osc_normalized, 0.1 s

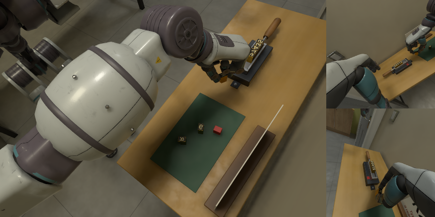R 691 268 97, -1 2 -100, 59 81 1, 4, tips 21 40 152, 24 75 155, 9 54 80. L 537 526 253, 0 0 -100, -100 0 0, 119, tips 21 14 152, 30 -128 154, 6 -130 154. Camera 851 -45 582, -41 26 -87, 76 62 -18

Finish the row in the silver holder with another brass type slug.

[0.019, 0.081, -0.001, -0.006, -0.011, -0.239, 1.00, 0.000, 0.000, 0.000, 0.000, 0.000, 0.000, 0.000, 0.000, 0.000, 0.004, -0.002, 0.000, 0.000, 0.000, 0.000, -1.00, 0.000, 0.000, 0.000, 0.000, 0.000, 0.000, 0.000, 0.000, 0.000]
